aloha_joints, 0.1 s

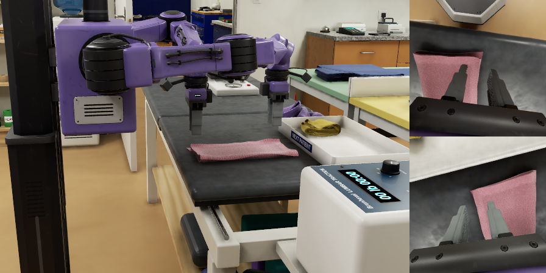R joints 93 -5 83 53 -50 -103 -86, 561 79 80, 0 1 -100, -7 -100 -1, 34. L joints 102 40 76 134 -60 -94 117, 319 81 65, 0 0 -100, 8 100 0, 37. Torso joints 597. Base. Camera 38 -1263 439, 22 94 -28, 98 -22 1
[1.779, 0.696, 1.319, 2.347, -1.048, -1.645, 2.048, 0.39, 1.628, -0.094, 1.446, 0.916, -0.880, -1.801, -1.507, 0.37, 0.597, 0.000, 0.000, 0.000]

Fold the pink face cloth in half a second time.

[1.752, 0.690, 1.346, 2.355, -1.059, -1.679, 1.831, 0.39, 1.760, 0.077, 1.397, 1.246, -0.796, -1.751, -1.086, 0.40, 0.598, 0.000, 0.000, 0.000]
